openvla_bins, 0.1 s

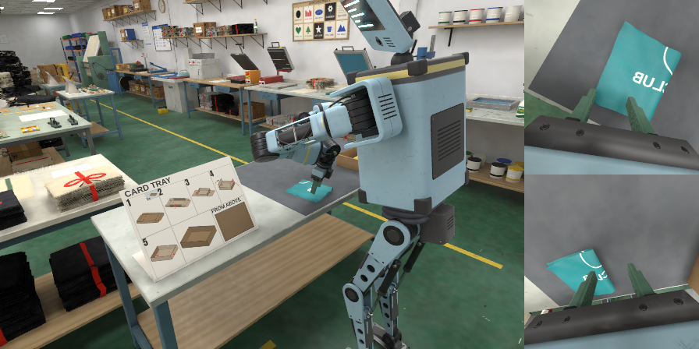R 236 -69 1567, 20 96 21, 76 -29 58, 54. L 237 57 1398, -16 80 58, 50 -44 74, 54. Base. Camera 1474, -5 -92 -40

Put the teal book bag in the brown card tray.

125 136 125 126 125 125 126 136 123 137 126 134 133 133 128 128 128
